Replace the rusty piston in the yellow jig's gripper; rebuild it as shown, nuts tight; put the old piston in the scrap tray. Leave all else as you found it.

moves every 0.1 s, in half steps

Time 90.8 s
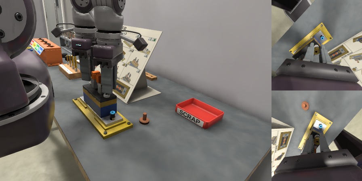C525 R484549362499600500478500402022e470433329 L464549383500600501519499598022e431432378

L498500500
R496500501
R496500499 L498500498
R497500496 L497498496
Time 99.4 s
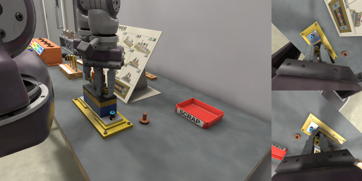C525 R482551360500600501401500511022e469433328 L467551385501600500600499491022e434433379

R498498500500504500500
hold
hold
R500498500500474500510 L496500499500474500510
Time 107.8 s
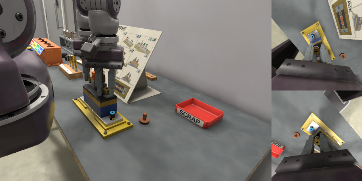C525 R482551360500600501400500508022e470433329 L467551385501600500600499494024e434433379

R496498499500520502510 L502500500500520500510
R500498500500478500508 L498500500500478500506
R502498500500448500500 L494498499500448500500
R506498501500418500500 L489498498500416500500
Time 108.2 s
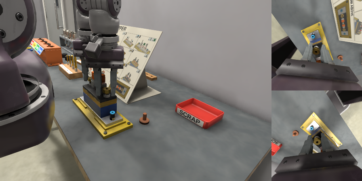C525 R482551360500600501400500493030e470433329 L466551385501600500600499509030e434433379

R509500503500394500500 L489498496500394500500
R509500505500384500500 L491498493500384500500
R507498505500382498500 L490498491500382500500
R505498507500382498500 L492500489502382500500
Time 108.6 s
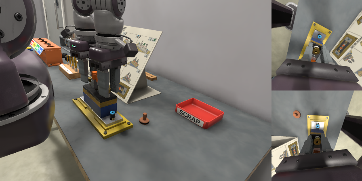C525 R484551361499600501448500415030e471433330 L464551384501600500550499587030e433432379

R503500508498390498500 L494500489502390500500
R503500506500432500500 L497498492500432500500
R500498502500480500470 L498498498498480500470
R497498496500522500500 L498498502498522500500
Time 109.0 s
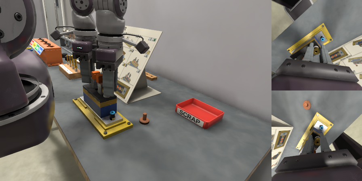C525 R485551362499600500484499401023e471434331 L464551383500600500514499599024e433432378

R497498494500554500500 L498500502500554500500
R494498491502584500500 L501500506500584500500
R492498491502606500500 L503500508500606500500
R490498491500616500500 L507500507500616500500
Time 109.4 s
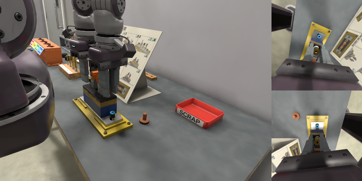C525 R484551361499600501434500425022e471433330 L465551384501600500565499576024e433432379

R489498494500618500500 L509500505500618500500
R487498496500618502500 L509500503500618500500
R487498498502610502500 L510500500500610500500
R490498500502568502500 L506500499500568500500
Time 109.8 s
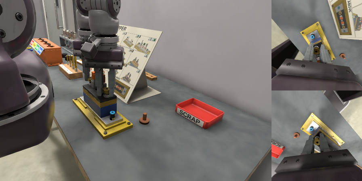C525 R482551360500600501400500508022e470433329 L467551385501600500600499494024e434433379

R496498501500520502510 L502500500500520500510
R500498500500478500508 L498500498500478500506
R502498500500448500500 L494500499500446500500
R506498499500416500500 L489498498500416500500
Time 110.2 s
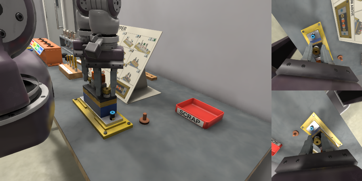C525 R482551360500600501400500493030e470433329 L467551385501600500600499509030e434433379

R509500503500394500500 L487498496500394500500
R509500505500384500500 L489498494500386500500
R507498507500382500500 L492498491500382500500
R505498507500382498500 L492498489500382500500
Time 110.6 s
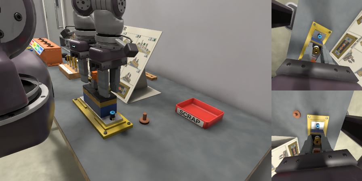C525 R484551361499600500448500415030e471433330 L464551384501600500550499587030e433432379

R503500508500390498500 L494500489500390500500
R501498506500432500500 L497500492500432502500
R500498502500480500470 L497498496500480502470
R499498496500522500500 L498498502500522500500
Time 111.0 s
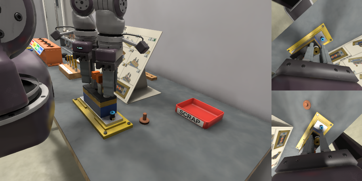C525 R485551362499600500484500401023e471434331 L464551383500600501514499599024e433432378

R497500494500554500500 L499498504500554500500
R494500491502584500500 L501498506500584500500
R492500491502608500500 L503498508500608500500
R490498491500616500500 L507500507500616500500
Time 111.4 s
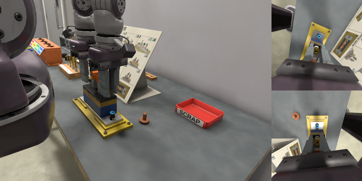C525 R484551361499600501433500426022e471433330 L465551384500600501565499576024e433432379

R489498494500616500500 L507500505498616500500
R487498496500618500500 L509500503498618500500
R487498498500610500500 L510500500500610500500
R492498499502568502500 L506498499500568500500
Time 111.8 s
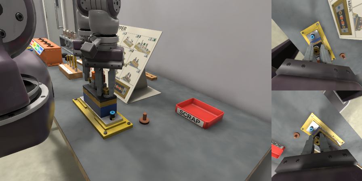C525 R482551360500600500400500509022e470433329 L467551385501600500600499494024e434433379

L502498500500524500500
R498498498500504500500
hold
hold
hold
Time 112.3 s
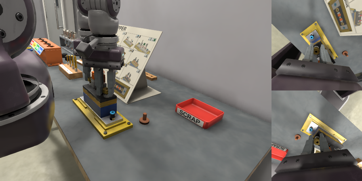C525 R482551360500600501401500513022e470433329 L467551385501600500599499489024e435433379

R500498500500474500510 L496498499500474500510
R504498499500444500508 L494498499502444500506
R506498501500414500500 L491498497502416500500
R508500501500394498500 L489500496500394500500
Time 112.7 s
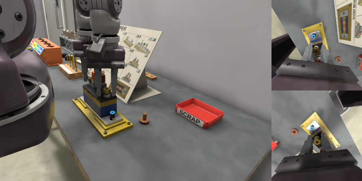C525 R482551360499600501403499475030e470433329 L466551385501600501596499527030e434433379

R509500503500384498500 L489500494500384500500
R507498507498382498500 L490498491500382500500
R506498509498382498500 L492498489500382500500
R503500508500390500500 L494498489500390500500
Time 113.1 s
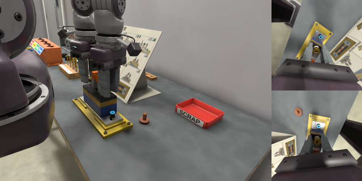C525 R484551361499600500458499409030e471434330 L464551383500600501540499592030e433432378

R503498506500432500500 L497500492500432500500
R500498502500480500470 L497500496500480500470
R497498496502524500500 L498498502500522500500
R497500494502554500500 L499498504500554500500
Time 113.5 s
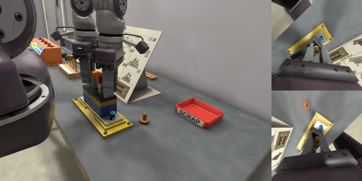C525 R485551362499600500479500402022e471434331 L464551383500600501518499598024e433432378

R494500491500584500500 L501498506500586500500
R492500491500608500500 L503498508500608500500
R490500491502618500500 L505498507500616500500
R489500494502616500500 L507498505500616500500
